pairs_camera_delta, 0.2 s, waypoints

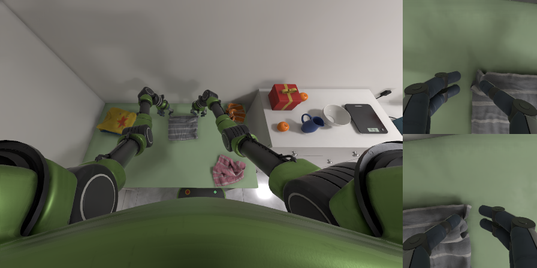R -19 -150 1015, 0 31 95, 100 2 -1, 28, tips 0 -23 145, 12 22 146, -12 22 146. L -264 -153 1015, -2 35 94, 100 0 2, 28, tips 0 23 145, 12 -22 146, -12 -22 146. Base. Head 0 64. Camera 1683, 0 -43 -90

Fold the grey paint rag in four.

R: position x=+4 y=-6 z=-14 rotation rx=-1.1 ry=+1.8 rz=+3.6 grip=+1 thumb thumb_x=+0 thumb_y=+0 thumb_z=+0 index index_x=+0 index_y=+0 index_z=+0 middle middle_x=+0 middle_y=+1 middle_z=+0 | L: position x=-5 y=-5 z=-13 rotation rx=-0.6 ry=-2.1 rz=-4.5 grip=+1 thumb thumb_x=+0 thumb_y=+0 thumb_z=+0 index index_x=+0 index_y=-1 index_z=+0 middle middle_x=+0 middle_y=-1 middle_z=+0 | base forward=+0 left=+0 turn_left=+0.0
